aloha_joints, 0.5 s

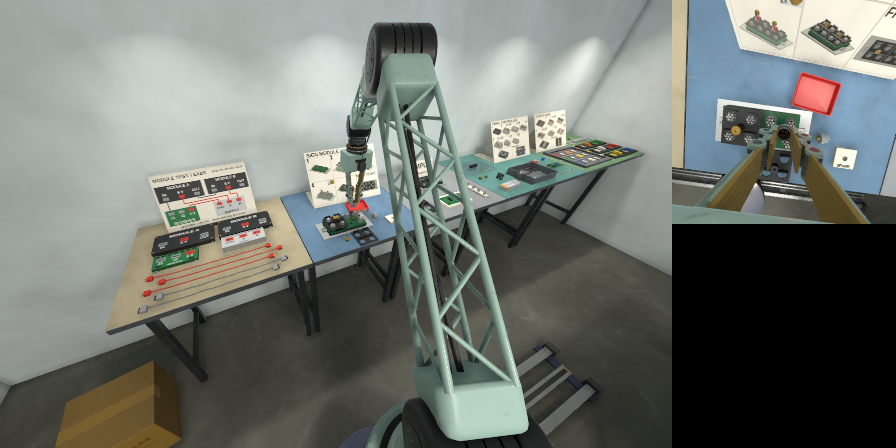R joints 19 50 75 0 55 -20, 910 -308 983, -2 1 -100, 1 -100 -1, 24. Torso joints 152. Camera 58 175 1594, 72 -32 -62, -41 -91 0
[0.337, 0.881, 1.311, 0.002, 0.966, -0.343, 0.13, 0.152]

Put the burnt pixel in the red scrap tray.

[0.369, 1.062, 0.951, 0.000, 1.130, -0.374, 0.00, 0.152]
